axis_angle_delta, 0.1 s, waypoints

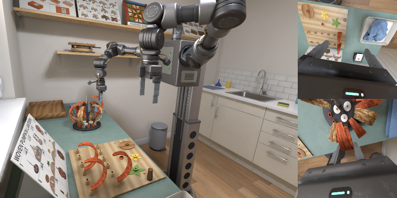R 484 -357 218, 1 0 -100, 7 -100 0, 36. L 432 429 443, 0 0 -100, 0 100 0, 110. Base. Camera 702 1006 598, -42 -87 -25, -91 41 7

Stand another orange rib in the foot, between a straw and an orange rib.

right position: -0.1 0.0 -2.5; rotation: -0.05 -1.00 -0.07 0.3; gripper: 2.6
left position: 0.0 0.0 0.0
base: 0.0 0.0 0.0
